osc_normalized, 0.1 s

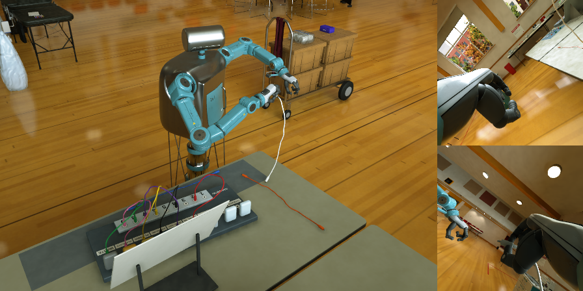R 469 9 431, 31 77 -56, 32 47 82, 1, tips 18 34 106, 19 56 108, 7 45 63. L 472 349 296, 34 -16 -93, -84 40 -38, 5, tips 18 -32 106, 18 -62 108, 7 -43 74. Base. Camera 957 -1727 1244, -36 77 -53, 90 43 0

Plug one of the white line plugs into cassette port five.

[0.080, -0.122, 0.035, 0.034, -0.056, -0.031, 1.00, 0.000, 0.000, 0.000, 0.000, 0.000, 0.000, 0.000, 0.000, 0.000, 0.003, -0.024, 0.007, 0.017, -0.009, -0.028, 0.67, 0.000, 0.038, 0.000, 0.000, -0.031, 0.000, 0.000, 0.000, 0.000, 0.000, 0.000, 0.000]
